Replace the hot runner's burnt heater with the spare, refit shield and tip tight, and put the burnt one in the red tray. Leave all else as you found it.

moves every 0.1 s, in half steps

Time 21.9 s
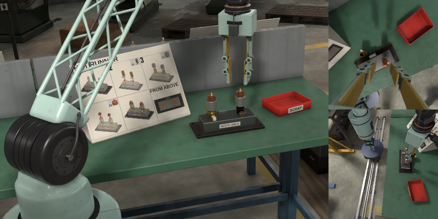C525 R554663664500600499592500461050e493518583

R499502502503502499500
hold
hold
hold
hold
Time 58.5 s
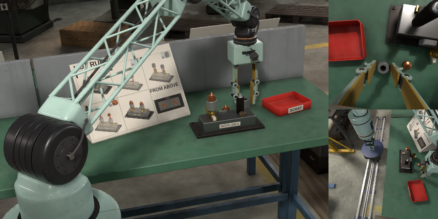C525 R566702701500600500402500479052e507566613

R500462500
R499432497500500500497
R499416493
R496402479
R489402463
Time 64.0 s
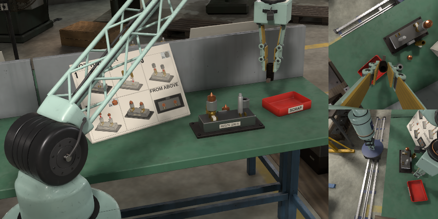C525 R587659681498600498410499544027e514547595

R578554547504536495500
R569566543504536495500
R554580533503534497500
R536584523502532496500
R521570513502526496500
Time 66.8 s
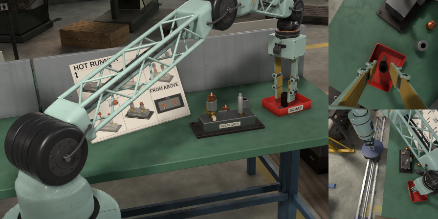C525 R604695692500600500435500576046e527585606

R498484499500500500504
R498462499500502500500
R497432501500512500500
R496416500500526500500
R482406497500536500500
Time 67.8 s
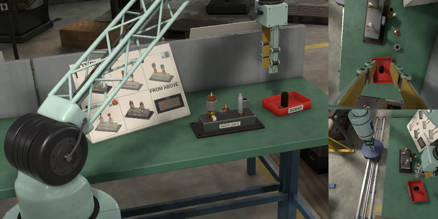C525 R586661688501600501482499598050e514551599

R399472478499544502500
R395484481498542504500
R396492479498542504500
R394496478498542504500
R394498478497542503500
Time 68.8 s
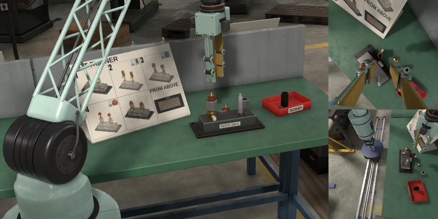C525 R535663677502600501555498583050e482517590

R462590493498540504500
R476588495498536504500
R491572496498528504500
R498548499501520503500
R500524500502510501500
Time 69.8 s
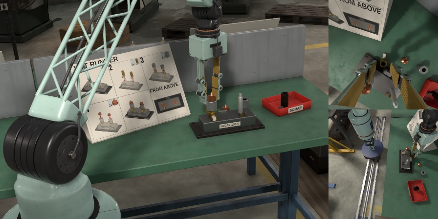C525 R529686676500600500580500560049e484525597

R499542502500510500500
R500546500500506500500
R500540500
R500528500
R498514499
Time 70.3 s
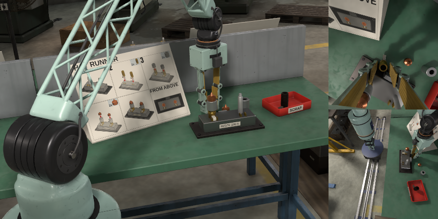C525 R529695676500600500582500557042e486530601

R500506500
hold
R500498500500500500475
R500500500
hold
hold
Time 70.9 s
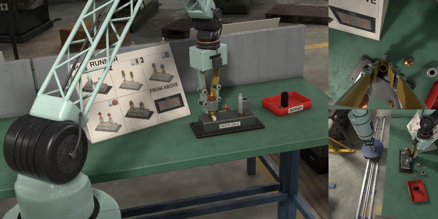C525 R529696676500600500582500557027e486531601

hold
hold
hold
hold
R500482500500498500500
R500460500500492500500
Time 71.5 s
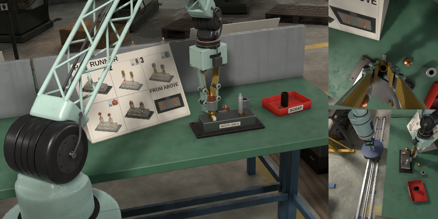C525 R529695676500600500582500558027e486530601

R500428500500470500500
R500410500500448500500
R500394500500436500500
R502390501500430500500
R503390499497428501500
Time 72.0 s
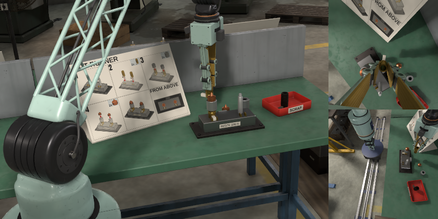C525 R529668676501600501541499591027e481518592

R503390499497428501500
R503390499497430501500
R505390498497430501500
R510392498500430500500
R510398496500432500500
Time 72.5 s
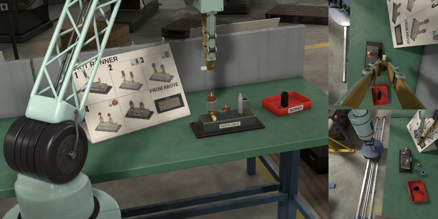C525 R530639675500600501476499597027e476508582

R514416493500446500500
R518444492497458501500
R535472484497460501500
R551490476500458500500
R573500465500450500500
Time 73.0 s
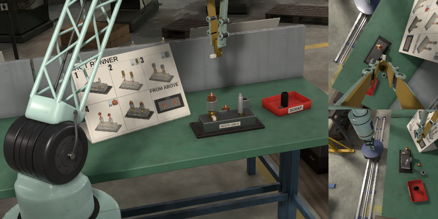C525 R539629671500600500438500578027e478505577

R581500460500442500500
R575500464501448498500
R557502472499458497500
R534522481499462497500
R520548489499460497500
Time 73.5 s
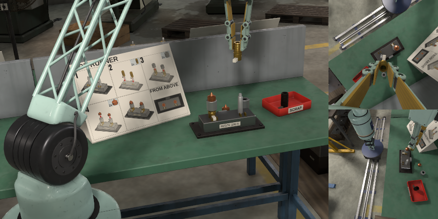C525 R555632663499600500410499544027e488508574

R511578494499448497500
R507594499499438497500
R504600500501434498500
R501594498501438498500
R499572497503454499500
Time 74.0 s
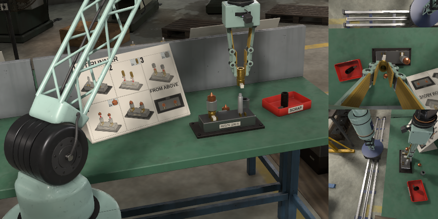C525 R556657662500600499400500490027e493515580

R497548501501472498500
R498522499500488500500
R499506502500496500500
hold
hold
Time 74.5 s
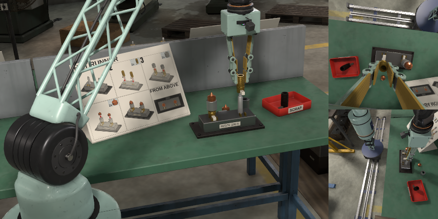C525 R556662663500600500402500481027e494517582

R500508500
R500516500
R500522500
R500518500
R500516500
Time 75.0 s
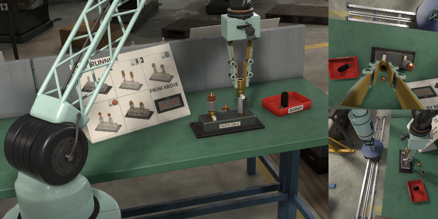C525 R556666663500600500402500482027e495519583

R500514500
R500508500
hold
hold
R500512500
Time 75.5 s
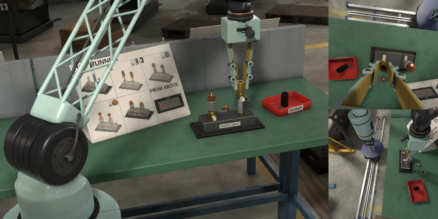C525 R556668663500600500402500482027e496520584

R500526500
R500542500
R500544500
R500546500
R500542500
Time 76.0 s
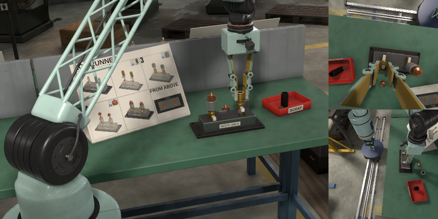C525 R556678663500600499402500482027e498524587

R500530500
R501520498
R501510498
hold
R500502500
hold
R500498500
hold
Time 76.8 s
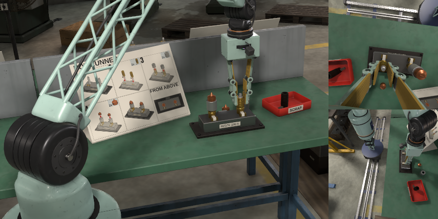C525 R556683663500600500402500481027e499526589

hold
hold
R500500500500500500515
hold
hold
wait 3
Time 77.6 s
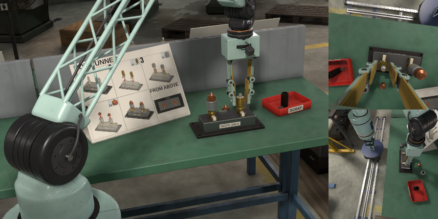C525 R556683663500600500402500481042e499526589

R500500500500500500516
R500488500
R500472500
R501450498
R502438501
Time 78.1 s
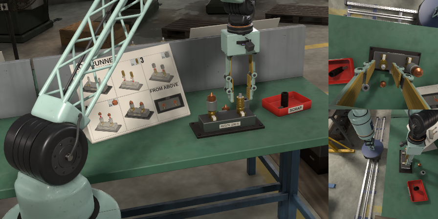C525 R556678663500600500402500481058e498524587

R504442517
R508458538
R516482565
R524496588
R528510600
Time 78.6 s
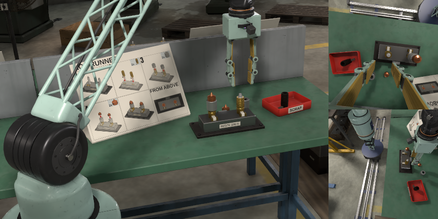C525 R559667672500600500402500481058e498528591

R527524602
R525540597
R522560587
R518578566
R514586545
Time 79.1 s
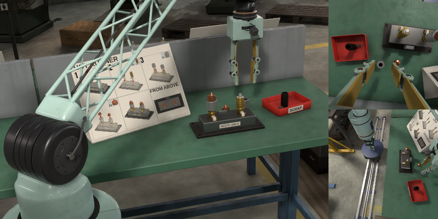C525 R565679698499600498402499481058e504554608

R507574525
R504556512
R500530504
R499514502
hold
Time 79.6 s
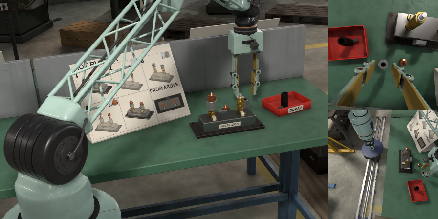C525 R566692701500600499402500481058e506562612

hold
R502512501502500501495
R500526500500500500500
R500540500
R499542502
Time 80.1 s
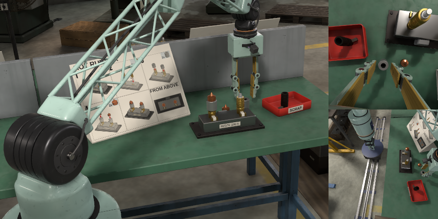C525 R566695701500600500402500481053e506563612

R500536500
R500528500
R500514500
hold
hold
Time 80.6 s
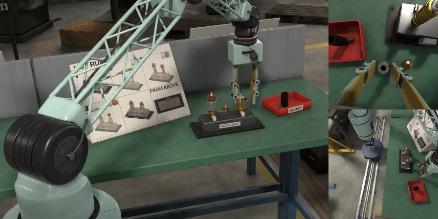C525 R566702701500600500402500481053e507566613

R500498500500500500475
hold
hold
hold
hold
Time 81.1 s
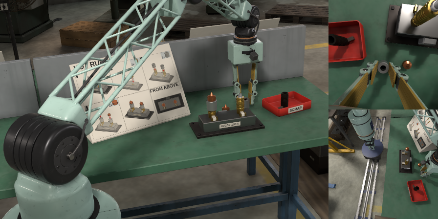C525 R566702701500600500402500481037e507566613

hold
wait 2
R500484500
R500466500
R499438497
R499420493
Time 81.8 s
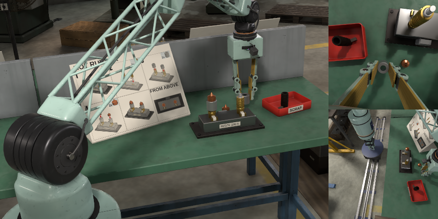C525 R566695701500600500402500481037e506562612

R495406485
R493402475
R490408461
R488416445
R483432430
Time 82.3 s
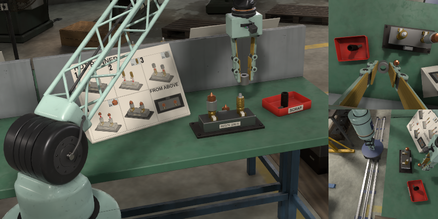C525 R564671693501600501402501481037e501543602

R480446418
R477466408
R475480403
R477498408
R479508420
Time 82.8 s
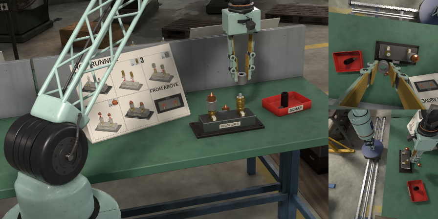C525 R558663670501600502402501481037e495521586

R487522447
R495528476
R499522493
hold
hold
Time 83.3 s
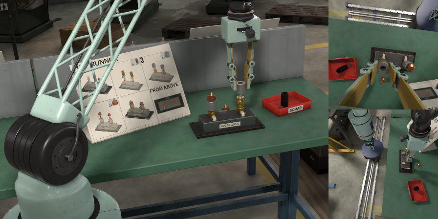C525 R556668662500600499402500481037e496520584

hold
R500510500
R500520500
R500526500
R500522500
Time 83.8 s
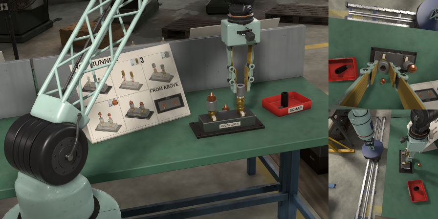C525 R556671662500600499402500481037e497521585

R500520500
R500518500
R500510500
hold
hold
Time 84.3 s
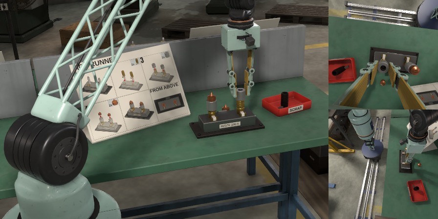C525 R556675662500600500402500481037e497523586

hold
R500516500
R500530500
R500536500
R500524500
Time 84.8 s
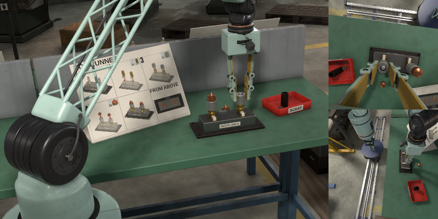C525 R556680662500600499402500481037e499525587

R500512500
hold
hold
R500504500500500500513
hold
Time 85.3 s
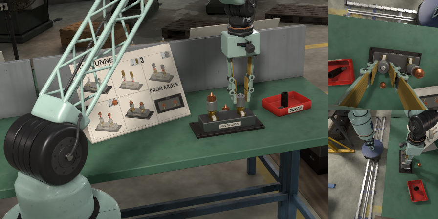C525 R556681662500600500402500481037e499525588

hold
hold
hold
hold
R500490500
R500472500
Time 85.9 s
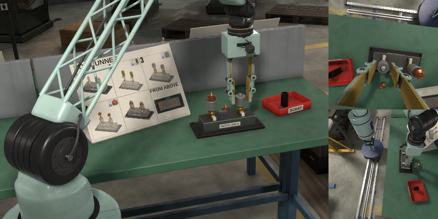C525 R556681662500600500402500481050e499525588

R499454502
R498442504500496500500
R493448523500492500500
R483464551500492500500
R475490581499490502500
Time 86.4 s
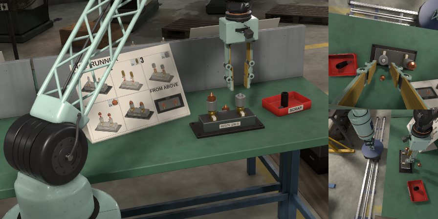C525 R555669665500600501402501478050e495521586

R469510595499488502500
R469532597500486500500
R470556589501486498500
R478576573503488499500
R486590550503488499500
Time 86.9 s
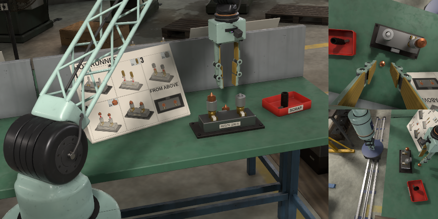C525 R547678690500600498406499466050e493537603

R493586527504490500500
R497566512504492500500
R499540502
R500518500504498500500
hold
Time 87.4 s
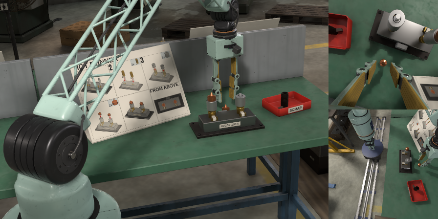C525 R546693694500600499408500460050e495546609

hold
hold
R500512500500500500494
R500528500
R502544501
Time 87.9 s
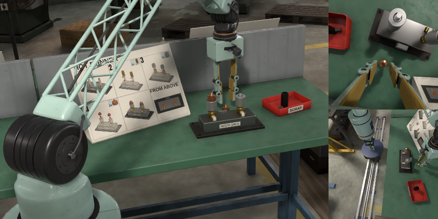C525 R546695694500600500408500460044e495547609

R500550500
R500542500
R500530500
R500514500
hold
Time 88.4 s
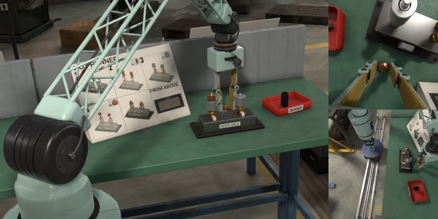C525 R546705694500600500408500460044e497552611

R500500500
R500500500500500500478
hold
hold
hold
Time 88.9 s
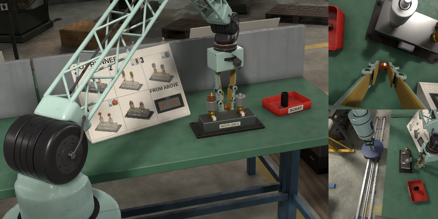C525 R546705694500600500408500460029e497552611

hold
hold
hold
R500498500500500500490
hold
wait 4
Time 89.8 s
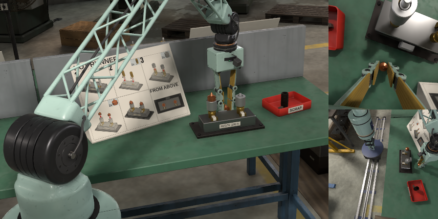C525 R546705694500600500408500460029e497552611

R500482500500496500500
R501460498500488500500
R502436496500466500500
R502426494500442500500
R502416490500428500500
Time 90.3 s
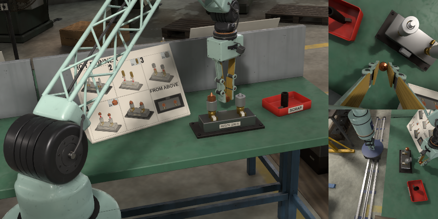C525 R546693693500600501421501439029e495545608

R504414484498424499500
R509416473497422501500
R513422464497422501500
R516432450497424501500
R519444443497426501500
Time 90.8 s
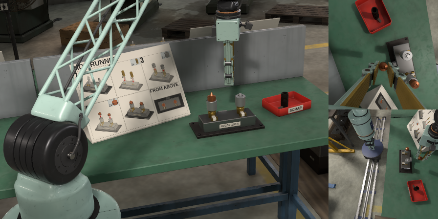C525 R549672685501600501481501402029e493531597

R522460431497426501500
R524474426497426501500
R525490424497426501500
R524504426497428501500
R517520444496444500500
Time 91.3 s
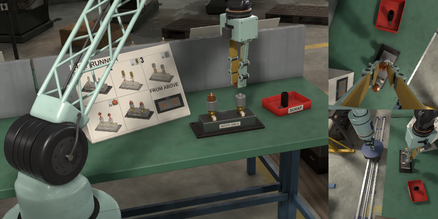C525 R555666666500600501548501412029e495520585

R510526470498464499500
R504522491496482498500
hold
hold
hold
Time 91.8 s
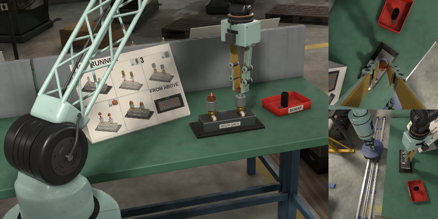C525 R557670662500600500562500422029e496521584

R500508500
R500514500
R500516500
R498514499
hold
